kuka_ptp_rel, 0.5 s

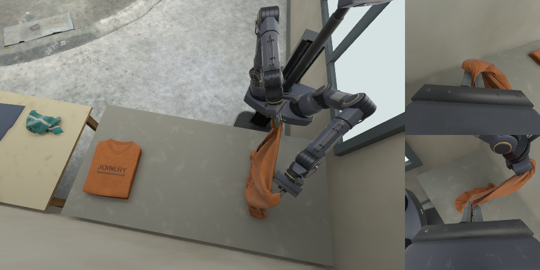R joints -70 9 -50 97 15 56 113, 439 -36 1268, 32 53 -78, 94 -26 21, 3. L joints -17 45 -2 67 -40 19 25, 753 64 1182, 81 -20 -55, -23 -97 0, 4. Torso joints 590. Base. Camera 952 -224 2069, -36 -12 -92, -41 91 4

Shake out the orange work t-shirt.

R: PTP_REL {A1 10.28, A2 4.61, A3 -2.24, A4 9.12, A5 11.99, A6 -6.66, A7 -22.14}
R: GRIP(0.3)
L: PTP_REL {A1 -1.44, A2 7.93, A3 -4.07, A4 -0.63, A5 -0.77, A6 -5.60, A7 3.83}
L: GRIP(0.0)
